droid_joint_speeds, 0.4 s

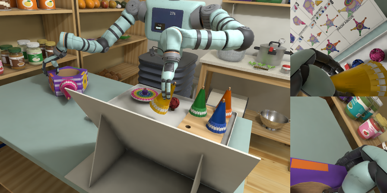R joints 35 27 -3 79 33 -114 100, 561 -407 79, 1 0 -100, 49 -87 0, 36, tips 13 14 104, 18 63 106, 3 62 105. L joints 65 54 -60 96 81 -105 105, 549 240 157, -13 6 -99, -93 -36 10, 36, tips 12 -13 104, 18 -63 105, 3 -61 105. Torso joints 331. Base. Camera 1159 483 470, -78 -43 -45, -50 86 6

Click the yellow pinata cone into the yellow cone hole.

[0.02, -0.22, 0.25, -0.03, -0.15, -0.53, 0.66, 0.74, 0.000, 0.000, 0.000, 0.000, 0.000, 0.000, 0.000, 0.000, 0.000, -0.05, -0.23, 0.08, 0.20, 0.00, 0.19, 0.46, 0.73, 0.000, 0.000, 0.000, 0.000, 0.000, 0.000, 0.000, 0.000, 0.000, 0.001, 0.000, 0.000, 0.000]
